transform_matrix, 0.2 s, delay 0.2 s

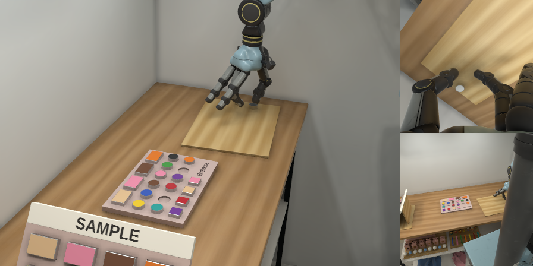R 547 -346 59, 0 0 -100, 82 58 0, 34, tips 0 -29 176, 30 123 159, 0 27 178, -30 123 159. Camera 583 1146 694, 7 -89 -46, -100 -9 3
matrix: -0.578 0.816 -0.004 0.547 0.816 0.578 0.004 -0.346 0.005 -0.001 -1.000 0.059; gripper: 0.034; thumb: 0.000 -0.029 0.176; index: 0.030 0.123 0.159; middle: 0.000 0.027 0.178; ring: -0.030 0.123 0.159

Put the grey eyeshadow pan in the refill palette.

matrix: -0.571 0.821 -0.004 0.528 0.821 0.571 0.004 -0.389 0.005 -0.001 -1.000 0.056; gripper: 0.033; thumb: 0.000 -0.030 0.175; index: 0.030 0.125 0.156; ring: -0.030 0.125 0.156
